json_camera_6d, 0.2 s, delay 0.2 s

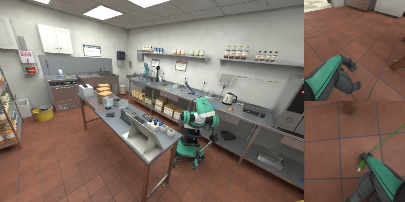R 434 1037 1795, 71 69 13, -70 71 1, 96, tips 16 -36 106, 21 130 107, 6 130 108, -15 130 105, -31 125 83. L 572 961 1613, -66 68 33, -20 -58 79, 37, tips 15 -21 125, 24 -73 125, 7 -72 125, -10 -40 66, -22 -39 59. Base. Camera 1679, 9 -92 -38
{"right": {"position": [0.434, 1.037, 1.795], "rotation": [0.085, 0.101, -0.991, -0.702, 0.712, 0.013], "gripper": 0.096, "thumb": [0.016, -0.036, 0.106], "index": [0.021, 0.130, 0.107], "middle": [0.006, 0.130, 0.108], "ring": [-0.015, 0.130, 0.105], "little": [-0.031, 0.125, 0.083]}, "left": {"position": [0.572, 0.961, 1.613], "rotation": [-0.723, -0.452, -0.523, -0.205, -0.583, 0.786], "gripper": 0.037, "thumb": [0.015, -0.021, 0.125], "index": [0.024, -0.073, 0.125], "middle": [0.007, -0.072, 0.125], "ring": [-0.010, -0.040, 0.066], "little": [-0.022, -0.039, 0.059]}, "base": [0.000, 0.000, 0.000]}

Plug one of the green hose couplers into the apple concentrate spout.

{"right": {"position": [0.434, 1.037, 1.795], "rotation": [0.087, 0.099, -0.991, -0.702, 0.712, 0.010], "gripper": 0.096, "thumb": [0.015, -0.037, 0.105], "index": [0.021, 0.129, 0.107], "middle": [-0.003, 0.129, 0.109], "ring": [-0.004, 0.131, 0.104], "little": [-0.031, 0.125, 0.084]}, "left": {"position": [0.572, 0.961, 1.613], "rotation": [-0.723, -0.452, -0.523, -0.205, -0.583, 0.786], "gripper": 0.037, "thumb": [0.015, -0.020, 0.125], "index": [0.023, -0.073, 0.125], "middle": [0.007, -0.072, 0.125], "ring": [-0.010, -0.040, 0.066], "little": [-0.022, -0.039, 0.059]}, "base": [0.000, 0.000, 0.000]}
